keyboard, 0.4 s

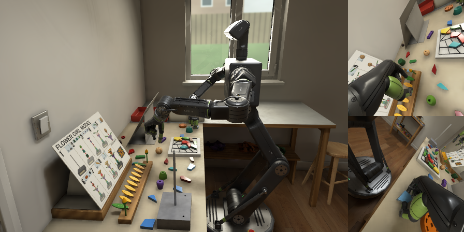R 150 667 1735, 1 100 0, -2 0 -100, 15, tips 17 26 106, 17 67 108, 6 44 69, -10 41 61, -21 40 56. L -94 478 1106, -1 100 0, 60 0 -80, 17, tips 15 -24 124, 15 -70 125, 7 -44 74, -9 -40 66, -21 -39 59. Base. Camera 1438, -1 31 95, 100 2 0

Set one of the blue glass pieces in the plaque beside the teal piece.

R> a1 r18 s4 x15 thumb 1 1 -1 index 1 -1 -1 middle 0 0 -3 ring 0 0 -3 little 0 1 -2
